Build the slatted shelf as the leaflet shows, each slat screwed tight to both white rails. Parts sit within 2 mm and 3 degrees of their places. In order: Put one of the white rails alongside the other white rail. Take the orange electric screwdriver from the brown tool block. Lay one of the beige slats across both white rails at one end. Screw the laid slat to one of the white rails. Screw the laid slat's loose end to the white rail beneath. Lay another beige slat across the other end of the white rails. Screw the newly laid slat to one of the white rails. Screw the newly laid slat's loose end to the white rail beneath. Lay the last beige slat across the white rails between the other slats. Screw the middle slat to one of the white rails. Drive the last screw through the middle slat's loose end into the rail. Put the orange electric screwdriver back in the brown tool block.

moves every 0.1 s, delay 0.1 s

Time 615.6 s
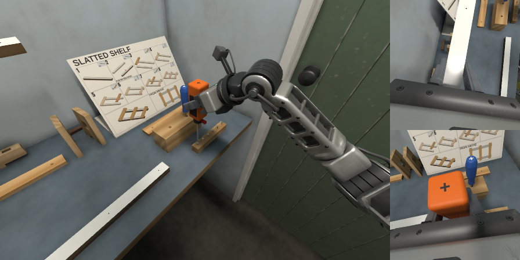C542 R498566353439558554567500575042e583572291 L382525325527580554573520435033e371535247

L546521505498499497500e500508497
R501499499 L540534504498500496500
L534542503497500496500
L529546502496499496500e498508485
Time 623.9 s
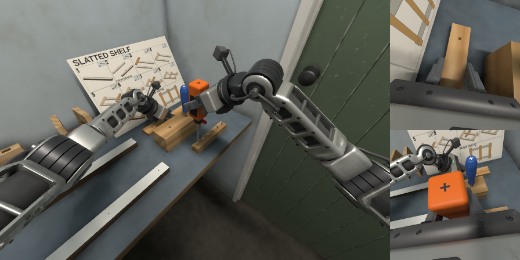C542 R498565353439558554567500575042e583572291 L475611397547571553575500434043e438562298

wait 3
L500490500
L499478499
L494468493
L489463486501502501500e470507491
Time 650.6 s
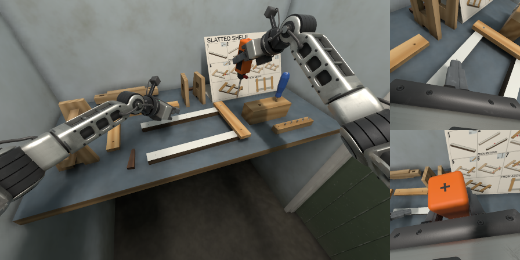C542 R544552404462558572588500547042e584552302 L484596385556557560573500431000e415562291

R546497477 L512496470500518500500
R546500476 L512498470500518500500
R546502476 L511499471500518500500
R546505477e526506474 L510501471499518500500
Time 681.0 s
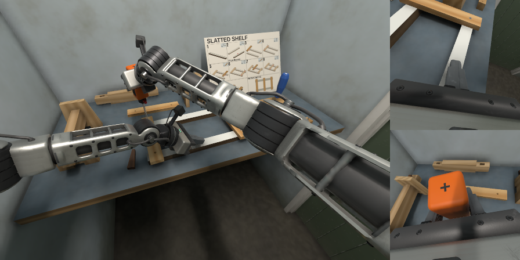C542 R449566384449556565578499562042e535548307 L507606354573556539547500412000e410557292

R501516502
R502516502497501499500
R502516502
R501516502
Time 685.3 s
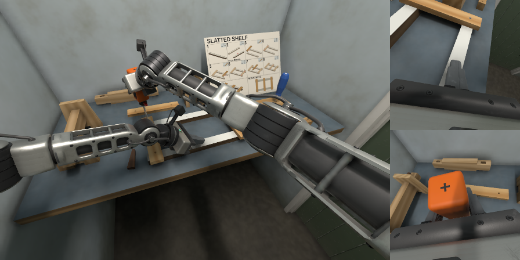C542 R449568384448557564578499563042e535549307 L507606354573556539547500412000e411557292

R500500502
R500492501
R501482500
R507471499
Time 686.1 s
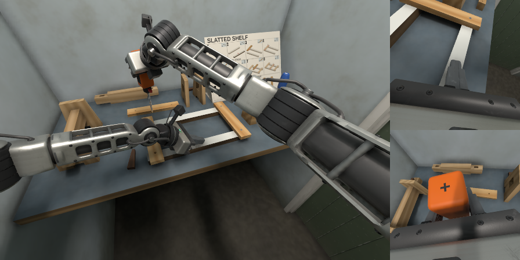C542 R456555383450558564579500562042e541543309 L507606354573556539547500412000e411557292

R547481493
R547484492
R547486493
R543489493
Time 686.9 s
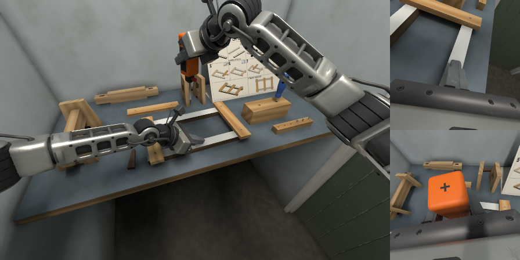C542 R494542376450558564579500562042e574545307 L507606354573556539547500412000e410557292

R512502498
hold
R502500500
hold
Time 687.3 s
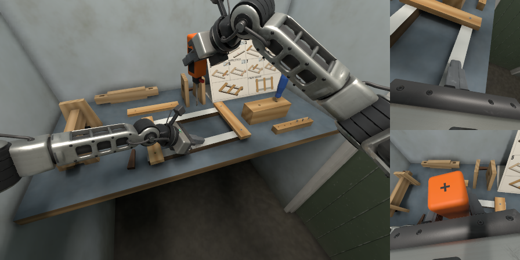C542 R498543375450558564579500562042e578546306 L507606354573556539547500412000e410557292

hold
L499495500
L499485501
L498472503
L494467506
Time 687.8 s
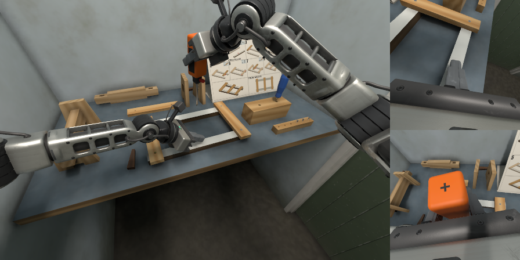C542 R498543375450558564579500562042e579546305 L507601354573557539547500412000e410555292

L488463511
L482462517
L478462521
L477465522
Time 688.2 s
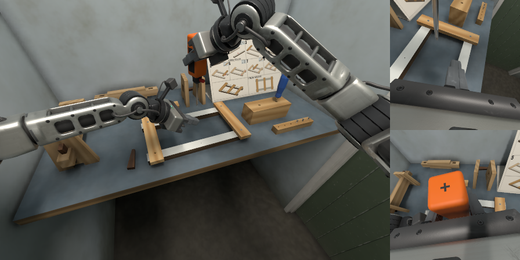C542 R498543375450558564579500562042e579546305 L501585360572557539547500412000e406548292

L478471521
L479476519
L483480516
L486485513
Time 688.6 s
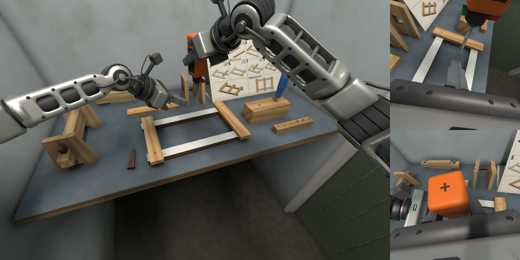C542 R498543375450558564579500562042e579546305 L492573368572557539547500412000e405544292

L490492509
L493496507
L496499503
hold
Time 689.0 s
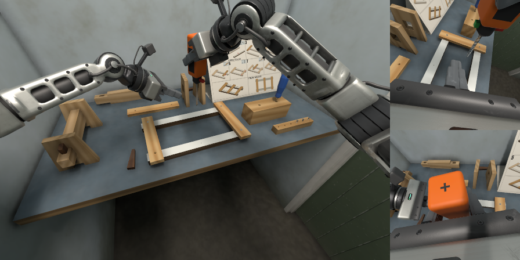C542 R498543375450558564579500562042e579546305 L488570372572557538547500412000e405543293

hold
L500501500
hold
hold
B504500496
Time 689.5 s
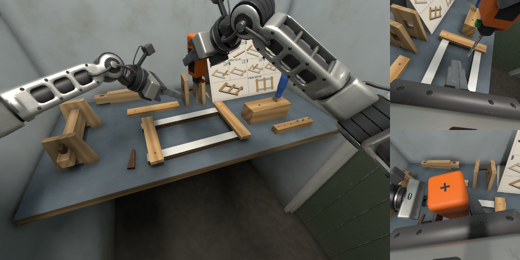C542 R498543375450558564579500562042e579546305 L487570372572557539547500412000e405543293

B515500486
B530499471
L501502502 B544498458
R502501502 L502501502 B553498450
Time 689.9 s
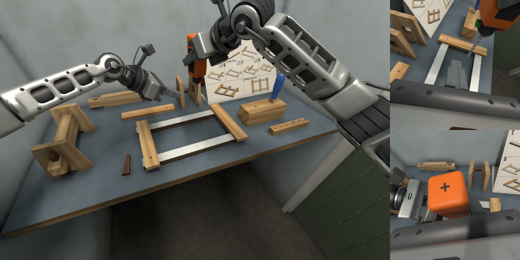C542 R498542375450558564579500561042e579546306 L488570372572557539547500412000e405543293

R502500501 L502500501 B556498447
B553498450
B545498457
B532498469
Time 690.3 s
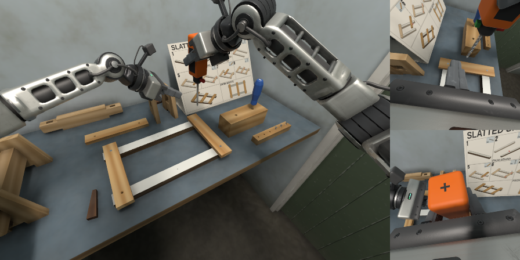C542 R499543375450558564579500562042e579546305 L488570372572557538547500412000e406543293

B516499484
R498497497 L498498498
hold
hold
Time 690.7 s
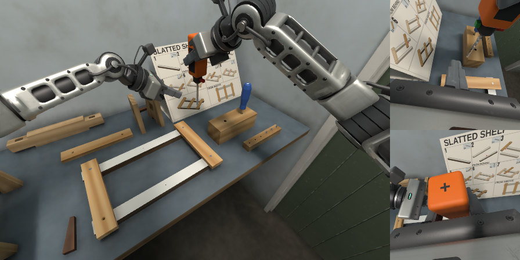C542 R498543375450558564579500562042e579546305 L488570372572557538547500412000e405543293

hold
hold
hold
R508493499 L495497492500501500500
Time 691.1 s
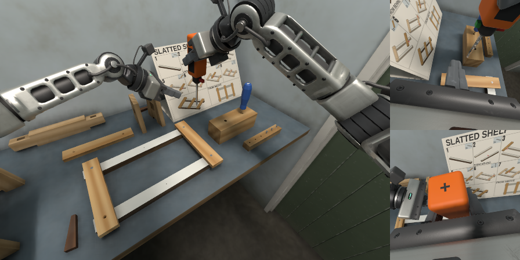C542 R498543375450558564579500562042e579546305 L488570372572557539547500412000e405543293

R517487498500499500500 L491494483
R529485496 L491493471500502500500
R539487496500499500500 L493495462500503500500
R548492496500498500500 L494503455500504500500
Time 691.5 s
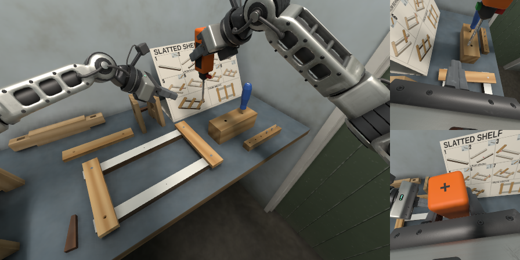C542 R505539374449558564578500562042e584544304 L485568365573557537546500411000e399542289

R552496495 L494512454500506500500
R554502494500498500500 L492528470500508500500
R554507494500498500500 L489541493500508500500
R553513496500498500500 L488547513499506500500
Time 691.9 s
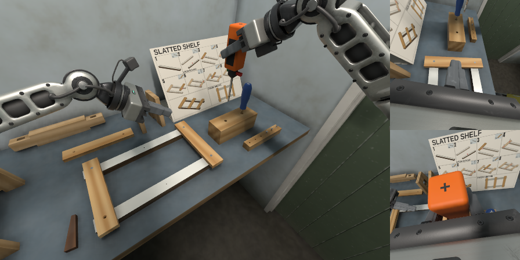C542 R527537372448558562576500564042e598545295 L481573349576557532538501408000e389544279

R551518496500498500500 L489544523499504500500
R549523496 L490540524500503500500
R546528496500499500500 L490537521501502500500
R539531496 L491533512
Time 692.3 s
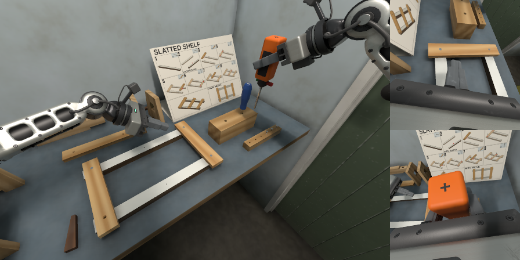C542 R550545370446558561575500566042e611548282 L477592356578557526532500405000e395555281

R531532497500499500500 L494527505
R520530498 L496521501500500500500
R511527499 L498515500
R505521499 L499508500
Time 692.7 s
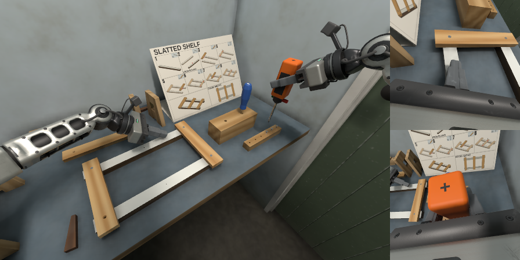C542 R563558369445557560574500567042e617551272 L474605360578557525531500405000e399561282

R502515499500500499500
R500508500 L500504499499500501500
hold
hold
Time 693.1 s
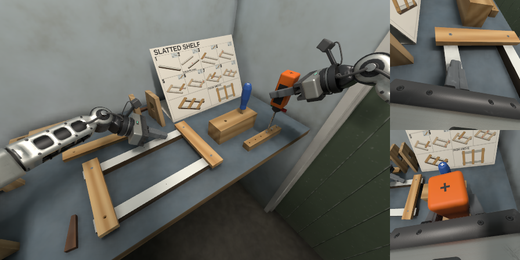C542 R565565369445558560574500568042e618553270 L474606360579556526531500405000e400562282

hold
R499501500
R499502500
R499504500
R500505500
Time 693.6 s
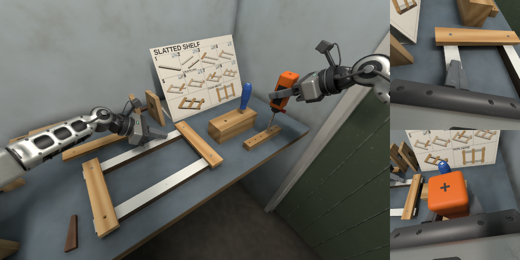C542 R564566369445558560574500568042e618553270 L474606360579556525531500405000e400562282

R500505500
R501504500
R501504500
R501504500
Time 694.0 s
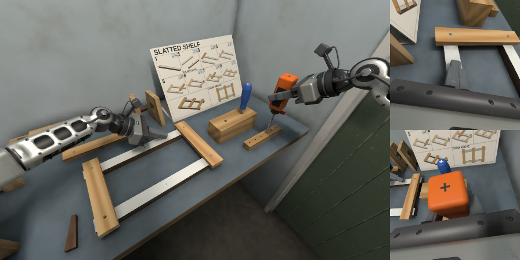C542 R564568369445558561574499568042e618554270 L474606360579556526531500405000e400562282

hold
R500505500
hold
R500504500
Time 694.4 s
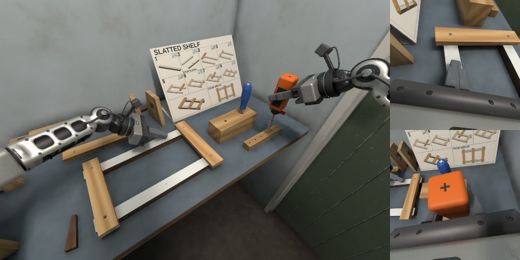C542 R565568369445557561574499567042e618554269 L474606360579556526531500405000e400562282

R500501500
R499496500
R499488501
R499478501
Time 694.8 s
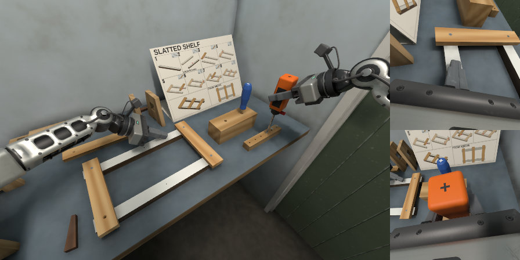C542 R564568368445558560574500567042e618553269 L474606360579556525531500405000e400562282

R499470500500499500500
R495467497500497500500
R483465490500494501500
R470465482500491501500
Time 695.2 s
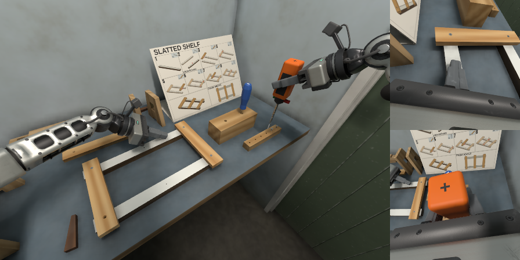C542 R563555368443558558572500570042e617550272 L474606360579556525531500405000e400562282

R462470476500489500500
R457478472500489500500
R455484471500489500500
R454487471500488500500
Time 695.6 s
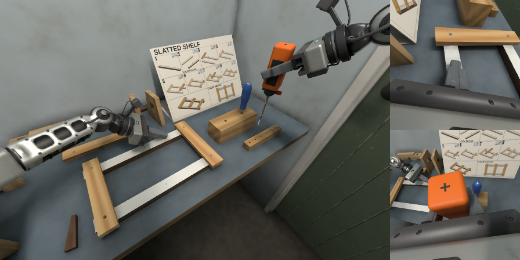C542 R545544357435558549560500580042e615548277 L474606360579556525531500405000e400562282

R454489470500487500500
R454491470500487501500
R454493470500487501500
R453494470500487500500
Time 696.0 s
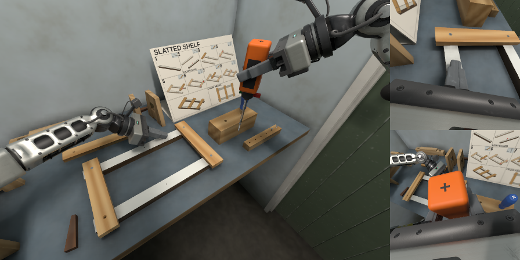C542 R525539344427558536544500590042e610548283 L474606360579556525531500405000e400562282

R453495469500486500500
R454496469500486500500
R454497470500486500500
R454497470500486500500
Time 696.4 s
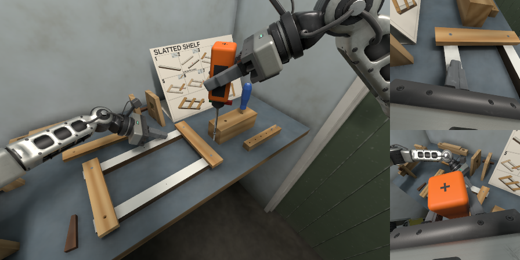C542 R505538330421558520524500597042e601549292 L474606360579556525531500405000e400562282

R454498469500486500500
R455500469500487500500
R455501469500487501500
R455502469500487501500
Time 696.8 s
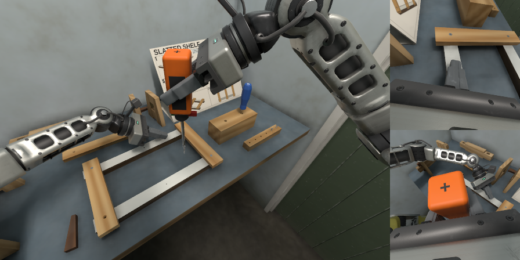C542 R485538317419558503504500600042e587549301 L474606360579556525531500405000e400562282

R455503470500487500500
R455504470500488500500
R456506470500488500500
R457508470500488500500
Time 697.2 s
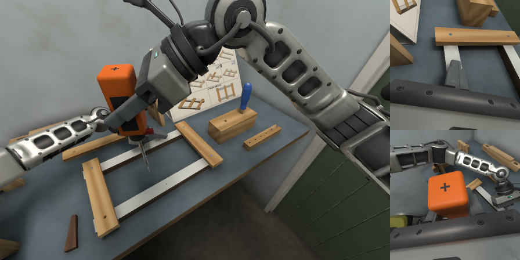C542 R467539305419558490487500599042e570549307 L474606360579556525531500405000e400562282

R457512471500489500500
R459515473500490501500
R465520477499491501500
R473524482499492500500
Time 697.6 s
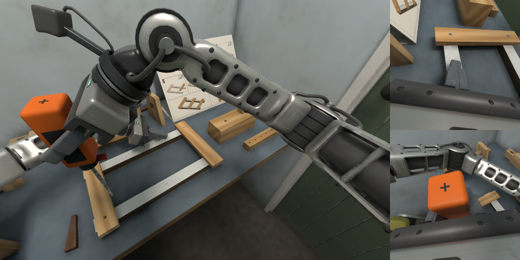C542 R446545291423558474468500595042e553549309 L474606360579556525531500405000e400562282

R483526488500494500500
R492525494500497500500
R498520499
R501514501500500500500
